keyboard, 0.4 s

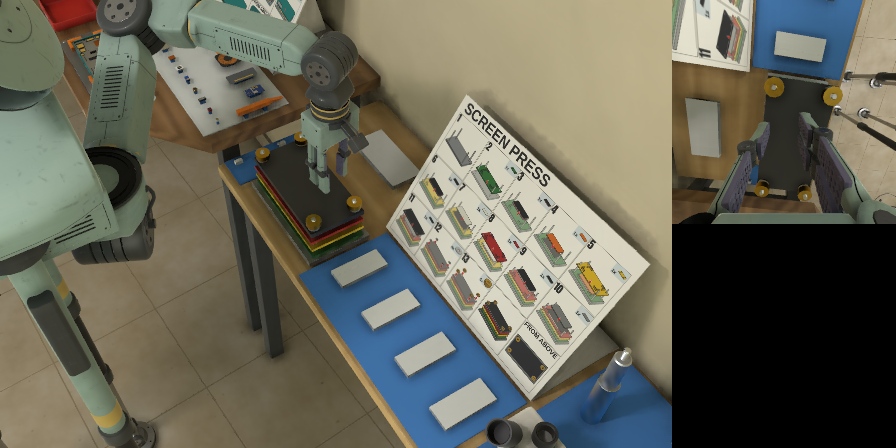R -16 959 915, -1 100 0, -78 0 -63, 36. Camera 1099, -1 77 64, 100 1 0

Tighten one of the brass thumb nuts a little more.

> d34 f5 s26 q37
